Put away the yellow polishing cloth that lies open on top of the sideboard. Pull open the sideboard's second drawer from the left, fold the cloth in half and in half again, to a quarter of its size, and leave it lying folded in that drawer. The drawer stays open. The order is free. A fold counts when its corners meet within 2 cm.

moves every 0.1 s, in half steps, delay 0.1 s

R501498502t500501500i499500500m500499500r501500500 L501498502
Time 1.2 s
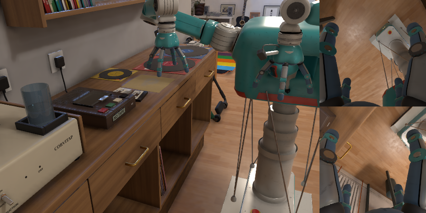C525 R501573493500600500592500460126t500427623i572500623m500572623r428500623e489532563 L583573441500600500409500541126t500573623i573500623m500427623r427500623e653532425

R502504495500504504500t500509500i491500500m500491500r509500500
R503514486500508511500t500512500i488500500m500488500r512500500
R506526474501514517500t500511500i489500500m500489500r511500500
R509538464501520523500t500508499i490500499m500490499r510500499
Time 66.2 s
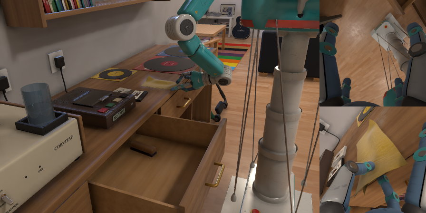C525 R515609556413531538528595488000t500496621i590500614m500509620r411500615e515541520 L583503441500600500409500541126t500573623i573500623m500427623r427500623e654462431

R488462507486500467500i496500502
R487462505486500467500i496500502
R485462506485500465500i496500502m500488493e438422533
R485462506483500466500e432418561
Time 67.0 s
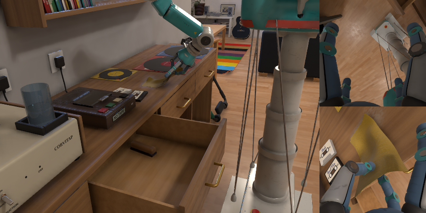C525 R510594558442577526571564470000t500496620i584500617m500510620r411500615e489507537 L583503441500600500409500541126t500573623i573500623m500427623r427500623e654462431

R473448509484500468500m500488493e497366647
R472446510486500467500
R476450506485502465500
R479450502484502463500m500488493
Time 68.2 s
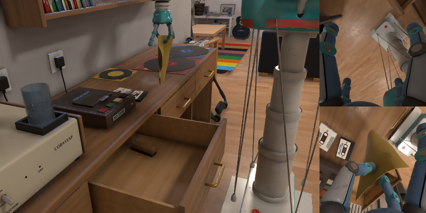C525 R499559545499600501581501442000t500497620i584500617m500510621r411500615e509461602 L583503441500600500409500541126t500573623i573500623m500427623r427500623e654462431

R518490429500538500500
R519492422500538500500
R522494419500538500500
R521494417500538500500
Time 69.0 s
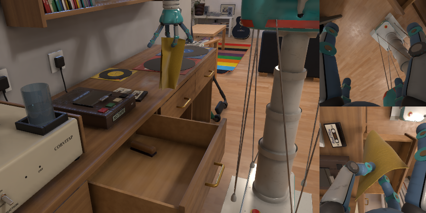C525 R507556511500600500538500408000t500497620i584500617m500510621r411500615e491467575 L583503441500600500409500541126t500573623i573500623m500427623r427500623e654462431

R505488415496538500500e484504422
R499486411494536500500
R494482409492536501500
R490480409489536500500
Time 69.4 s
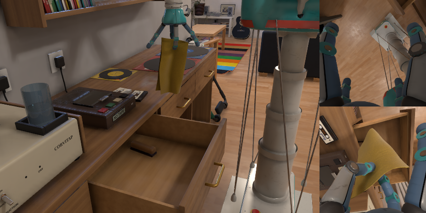C525 R508554492500600498511498401000t500497620i584500617m500510621r411500615e488469558 L583503441500600500409500541126t500573623i573500623m500427623r427500623e654462431

R486480406487538501500
R483480407488536503500
R481478408490536502500
R482478412489534500500e508502438
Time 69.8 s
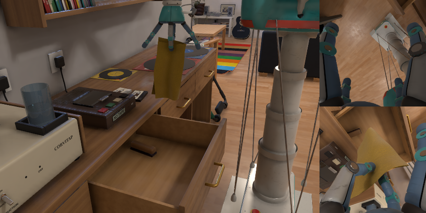C525 R504550472497599490484490402000t500497620i584500617m500510621r411500615e488470543 L583503441500600500409500541126t500573623i573500623m500427623r427500623e654462431

R485482424490528502500e511500443
R488484440492524501500e511498454
R491488458494518500500e508500468
R494490474496512502500e505502481
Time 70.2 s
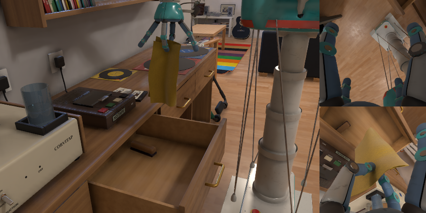C525 R501547456494599485464484408000t500497620i584500617m500511621r411500615e490470531 L583503441500600500409500541126t500573623i573500623m500427623r427500623e654462431

R497494488
hold
hold
hold
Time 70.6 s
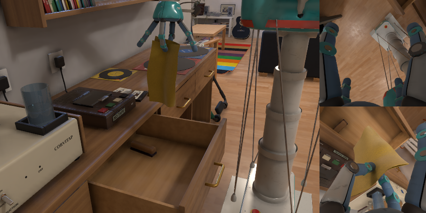C525 R501546453493599485461483410000t500497620i584500617m500511621r411500615e491471529 L583503441500600500409500541126t500573623i573500623m500427623r427500623e654462431

hold
hold
hold
hold
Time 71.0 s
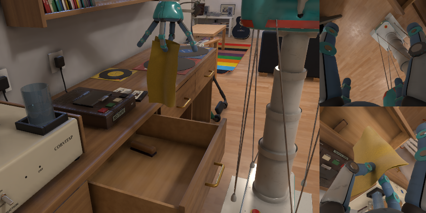C525 R501546453493599485461483410000t500497620i584500617m500511621r411500615e491471529 L583503441500600500409500541126t500573623i573500623m500427623r427500623e654462431

hold
hold
hold
R502502504e498512501 L501502502
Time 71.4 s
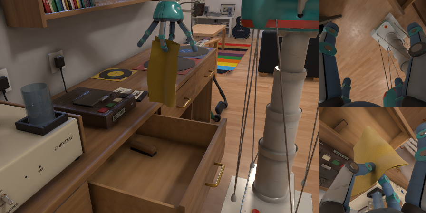C525 R501546453493599485461483410000t500497620i584500617m500511621r411500615e491471529 L583503441500600500409500541126t500573623i573500623m500427623r427500623e654462431

R502510504e495530504 L501510502e500516500
R501520502e493544505 L501520502e499526498
R500528500e495552504 L501530502e499534498
R500538500e495560504 L501538502e499540498
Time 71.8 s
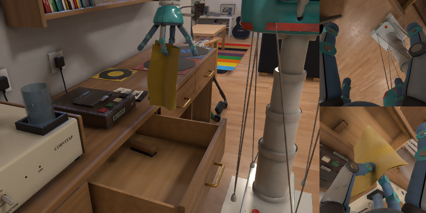C525 R501550453493599485461483410000t500497620i584500617m500511621r411500615e490476530 L583507441500600500409500541126t500573623i573500623m500427623r427500623e654465431

R501546502e494564502 L501546502e501546497
R501544502e496560502 L501544502e501544497
R503542501e496556502 L501544502e499544498
R503540501e496554502 L501540502e499544498
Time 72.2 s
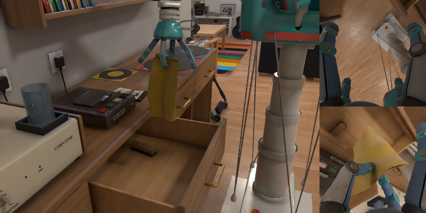C525 R500560453493599484461483410000t500497620i584500617m500511621r411500615e489489530 L582517441500600500409500541126t500573623i573500623m500427623r427500623e654474430

R503536501e498550501 L501536502e499540498
R501532502e498546501 L501532502e499536498
R501532502e498544501 L503532501e501536497
R501534502e498546501 L503534503e499538498
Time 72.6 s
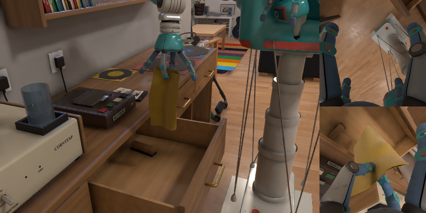C525 R501568453493599485461483410000t500497620i584500617m500511621r411500615e488500530 L582526441500600500409500541126t500573623i573500623m500427623r427500623e654483430

R501538502e498552501 L501538502e499542498
R501538502e498550501 L501538502e499542498
R501538502e498552501 L501538502e499542498
R501540502e496554502 L501540502e498546496
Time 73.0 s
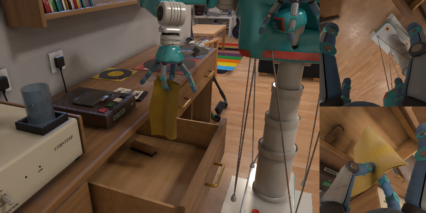C525 R501577453493599485461483410000t500497620i584500617m500511621r411500615e488510531 L583534441500600500409500541126t500573623i573500623m500427623r427500623e654492429

R501538502e498550501 L501538502e498542496
R501538502e498550501 L501538502e498542496
R501540502e498552501 L501538502e498542496
R501536502e498548501 L501534502e498540496
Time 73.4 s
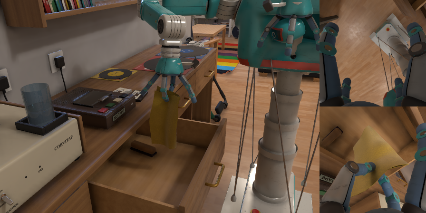C525 R501587453493599485461483410000t500497620i584500617m500511621r411500615e487522531 L583544441500600500409500541126t500573623i573500623m500427623r427500623e654501429

R501534502e497544499 L501534502e498538496
R501532502e498546501 L501534502e498538496
R501532502e497546499 L501534502e498538496
R501536502e497550499 L501534502e498540496
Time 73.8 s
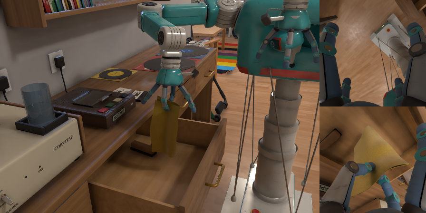C525 R501594453493599485461483410000t500497620i584500617m500511621r411500615e487532531 L583552441500600500409500541126t500573623i573500623m500427623r427500623e653509428

R501538502e497556499 L501538502e498544494
R501534502e498552501 L501534502e498538496
R501528502e497548499 L502528504e498536496
R501520502e498544501 L502520504e499532498
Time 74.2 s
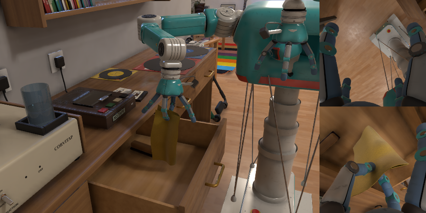C525 R501603453493599485461483410000t500497620i584500617m500511621r411500615e486543531 L582560441500600500409500541126t500573623i573500623m500427623r427500623e653518427

R501510502e498532501 L501510502e499520498
Re499518503
hold
hold
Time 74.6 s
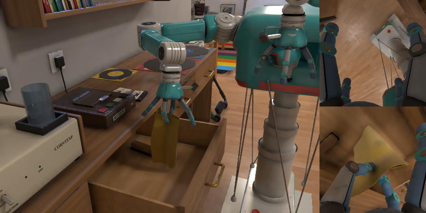C525 R501605453493598484461483410000t500497620i584500617m500511621r411500615e486549531 L583562441500600500409500541126t500573623i573500623m500427623r427500623e653522427

hold
hold
hold
hold
hold
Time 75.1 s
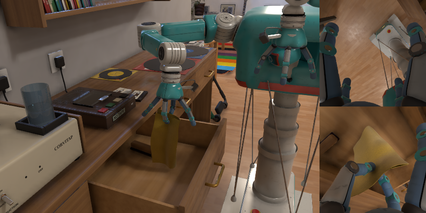C525 R501605453493599484461483410000t500497620i584500617m500511621r411500615e486550531 L583562441500600500409500541126t500573623i573500623m500427623r427500623e653522427

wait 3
R497510493501500497500
R496524484503500497500
R493532479
R492530475502500499500
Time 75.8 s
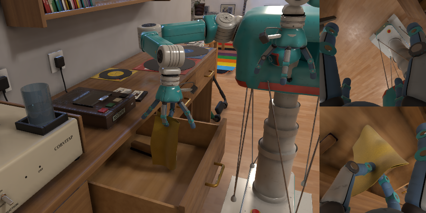C525 R500608452494599486460484409000t500497620i584500617m500511621r411500615e486551529 L583562441500600500409500541126t500573623i573500623m500427623r427500623e653522427

R488526471
R484522463
R482516458496500502500
R481514456494500502500
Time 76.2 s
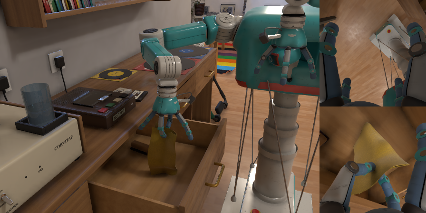C525 R497614445495599487460486409000t500497620i584500617m500511621r411500615e488556523 L583562441500600500409500541126t500573623i573500623m500427623r427500623e653522427

R481514456493500503500
R482518458489500505500
R483522459485500506500
R482526462486500508500
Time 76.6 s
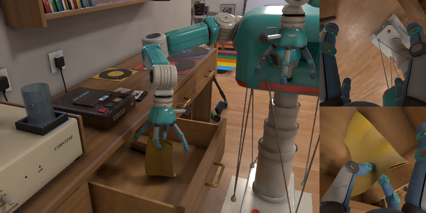C525 R493618435493598482461480410000t500497620i584500617m500511621r411500615e491559517 L583562441500600500409500541126t500573623i573500623m500427623r427500623e653522427

R483526464486500508500
R485528465487500505500
R487528469489500505500
R488528472489500505500
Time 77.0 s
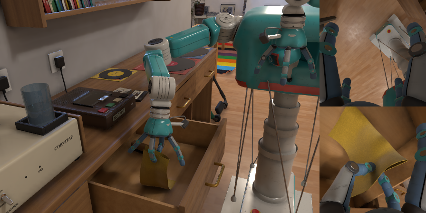C525 R490625427488595472462470413000t500497620i584500617m500511621r411500615e494564513 L583562441500600500409500541126t500573623i573500623m500427623r427500623e653522427

R488528472489500505500
R487528475491500504500
R491522478493500503500
R493516483494500502500
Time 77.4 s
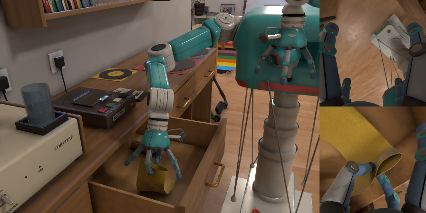C525 R487631420485593465463462415000t500497620i584500617m500511621r411500615e497568510 L583562441500600500409500541126t500573623i573500623m500427623r427500623e653522427

R497508493
hold
hold
hold
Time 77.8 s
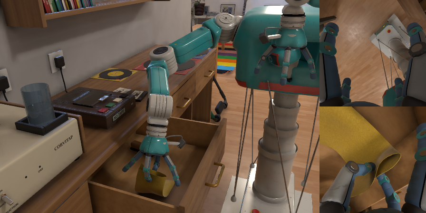C525 R486634418485592463464460416000t500497620i584500617m500511621r411500615e499570508 L583562441500600500409500541126t500573623i573500623m500427623r427500623e653522427

hold
hold
R500496500
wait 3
R504488514498498501500
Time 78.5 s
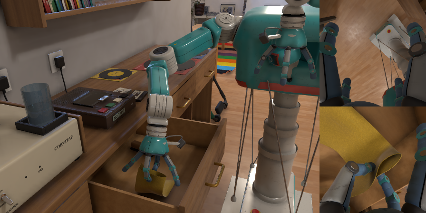C525 R486634418485592463464460416000t500497620i584500617m500511621r411500615e499570508 L583562441500600500409500541126t500573623i573500623m500427623r427500623e653522427

R505484528498496501500e478486531
R507494538494496502500
R511508541489496505500
R513520542487496505500
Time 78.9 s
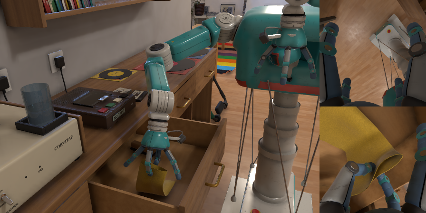C525 R487633423484590460466457416000t500497620i584500617m500511621r411500615e495568514 L583562441500600500409500541126t500573623i573500623m500427623r427500623e653522427

R514522539487496505500
R514524533488498503500
R512526528488498503500
R508528525489498505500
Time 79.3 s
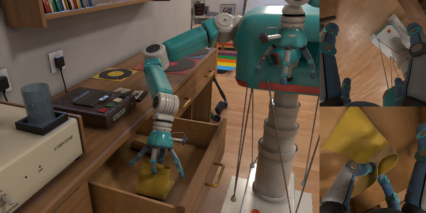C525 R490638431482586451470448420000t500497620i584500617m500511621r411500615e491571524 L583562441500600500409500541126t500573623i573500623m500427623r427500623e653522427

R507530523491498504500
R507530523491500504500m500488493
R509528522491500504500
R508524518493498503500
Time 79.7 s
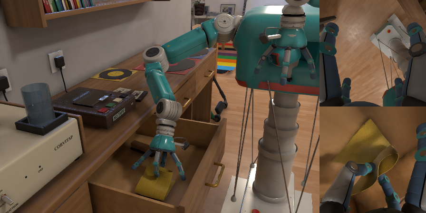C525 R491645436480581445472442424000t500497620i584500617m500511621r411500615e491576531 L583562441500600500409500541126t500573623i573500623m500427623r427500623e653522427

R506518515494498502500
R504508509496500502500
hold
hold
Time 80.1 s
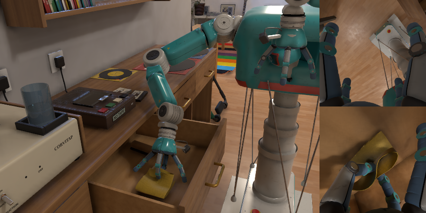C525 R492648438480579442474439426000t500497620i584500617m500511621r411500615e491579535 L583562441500600500409500541126t500573623i573500623m500427623r427500623e653522427

hold
R497498497500496500500
R493498494500494500500
R493498494500494500500
R496498495500494500500
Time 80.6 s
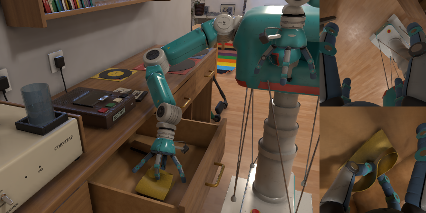C525 R492649437481579442476439425000t500497620i584500617m500511621r411500615e491578534 L583562441500600500409500541126t500573623i573500623m500427623r427500623e653522427

hold
hold
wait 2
Rt500501498m500501501
Rt500488502m500507501
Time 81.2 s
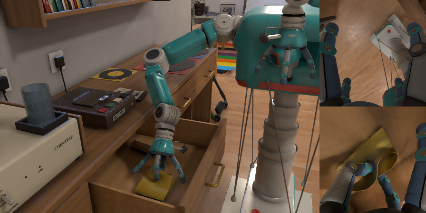C525 R491649436483579441477439424000t500497620i584500617m500511621r411500615e491578533 L583562441500600500409500541126t500573623i573500623m500427623r427500623e653522427

Rm500508501
Rt500486503m500508501
Rt500490502m500509501
Rm500510501
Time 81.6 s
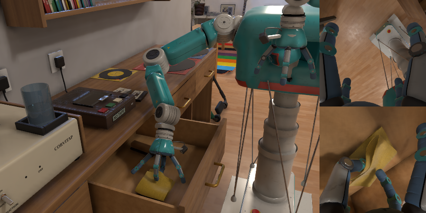C525 R491649436483579441477439424018t500486622i584500617m500517622r411500615e491578533 L583562441500600500409500541126t500573623i573500623m500427623r427500623e653522427

Rt500497501m500510501
Rm500510501
Rm500511501
Rm500511501
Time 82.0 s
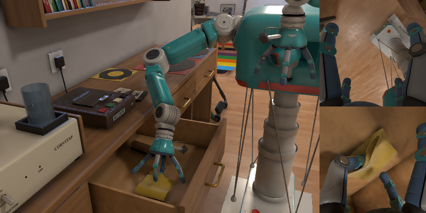C525 R491649437483579441477439424034t500480623i584500617m500528623r411500615e491578533 L583562441500600500409500541126t500573623i573500623m500427623r427500623e653522427

Rm500510500
Rm500509500
R502496504
R505492511
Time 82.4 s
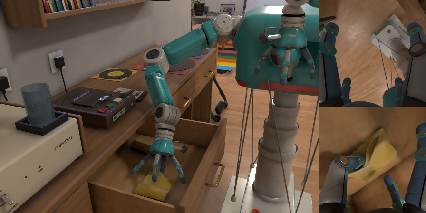C525 R491649436483579441477439424046t500480623i584500617m500539623r411500615e491578533 L583562441500600500409500541126t500573623i573500623m500427623r427500623e653522427

R509488520
R508482525
R510478524502500499500
R508466518507506497500e489472505
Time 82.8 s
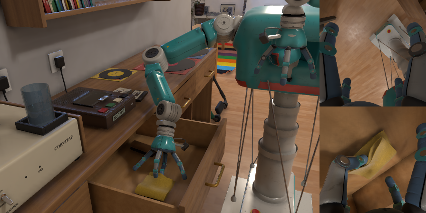C525 R493647440483579441477439424049t500480623i584500617m500542623r411500615e490577537 L583562441500600500409500541126t500573623i573500623m500427623r427500623e653522427

R507454512511512495500e489464494
R507442510515514494500
R507436510517514493500
R503422507519510494500
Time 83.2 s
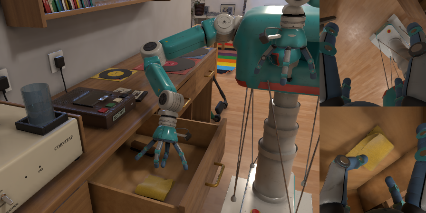C525 R494638443481584449470445422049t500480623i584500617m500542623r411500615e488570537 L583562441500600500409500541126t500573623i573500623m500427623r427500623e653522427

R503412507520504491500
R502400506520500491500
R502396506520500491500
R502398506520500491500
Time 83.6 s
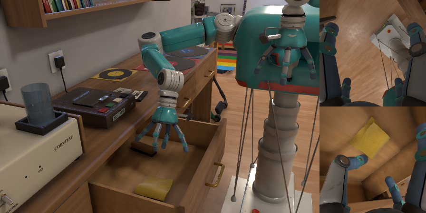C525 R494621445484591462464459416049t500480623i584500617m500542623r411500615e486559534 L583562441500600500409500541126t500573623i573500623m500427623r427500623e653522427

R502406506518500490500
R502426504514500492500
R502450504509500496500
R503474501
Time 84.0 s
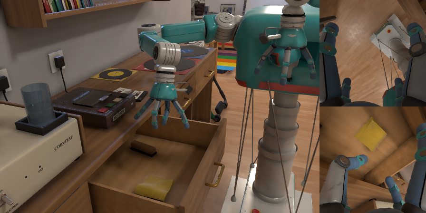C525 R495602446490596474461472412049t500480623i584500617m500542623r411500615e486550530 L583562441500600500409500541126t500573623i573500623m500427623r427500623e653522427

R501490502502500499500
hold
hold
Rt500489500i506500496m500510500r498500498
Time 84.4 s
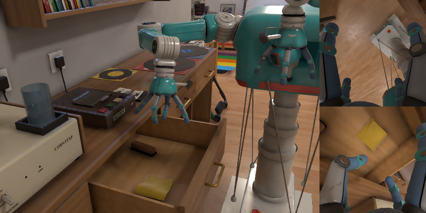C525 R495599446491597477461475411049t500480623i584500617m500542623r411500615e486549529 L583562441500600500409500541126t500573623i573500623m500427623r427500623e653522427

Rt500485501i512500491m500514500r507500505
Rt500485501r505500503
Rt500483500m500510500r513500508
Rt500485499i504500497m500508500r514500507
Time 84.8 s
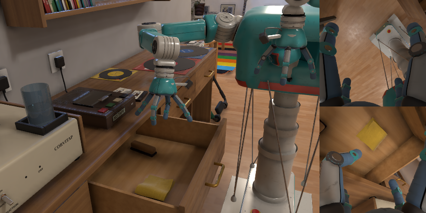C525 R495599446490597477461475411076t500466624i593500610m500555624r417500619e486549529 L583562441500600500409500541126t500573623i573500623m500427623r427500623e653522427

Rm500507500r514500507
Rm500506500r513500505
Rm500506500r513500504
Rm500506499r508500503
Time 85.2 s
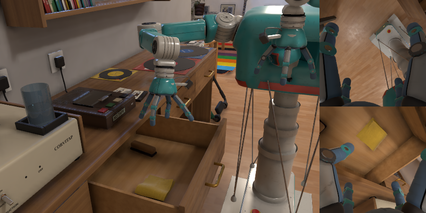C525 R495599446490597476461475411097t500453623i596500608m500563624r433500627e486549529 L583562441500600500409500541126t500573623i573500623m500427623r427500623e653522427

Rr508500502
Rr507500501
Rr503500500
R500500500r503500500
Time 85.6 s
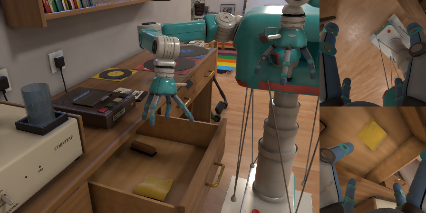C525 R495599446490597476461475411102t500452623i596500608m500567623r443500629e486549529 L583562441500600500409500541126t500573623i573500623m500427623r427500623e653522427

R493516494t500502499r505500500
R486536488502500499500t500503499
R479560481504500498500t500503499r506500500e507524480 L501498502
R474576474506500498500t500502499r506500500
